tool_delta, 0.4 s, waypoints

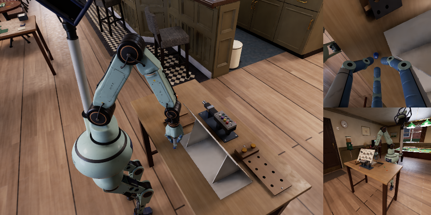R 2 948 746, 0 100 0, 87 0 -49, 20, tips 0 -18 147, 16 9 147, -16 9 147. Base. Camera 1003, -5 67 74, 100 8 0

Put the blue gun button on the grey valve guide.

R499497535499501500504t500498500i502501500m498501500 B500500500
